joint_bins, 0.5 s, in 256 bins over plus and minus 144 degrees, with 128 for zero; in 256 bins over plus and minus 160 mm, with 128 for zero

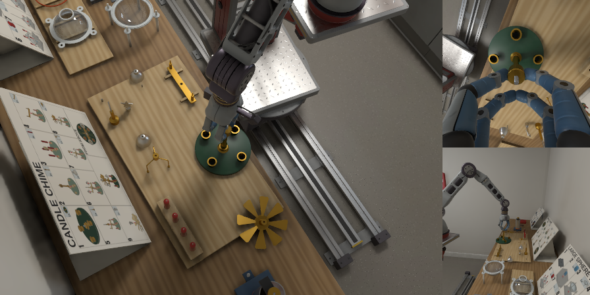R joints 61 35 103 0 42 -7, 507 -490 142, 0 -1 -100, 59 -81 1, 19, tips 19 -17 146, 18 18 146, -18 5 141, -18 -6 141. Torso joints 496. Base. Camera 928 -747 1143, -34 22 -92, 39 92 7

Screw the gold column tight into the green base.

127 127 131 128 127 183 10 128 128 128 128 128 128 128 128 128 128 128 128 128 128 128 128
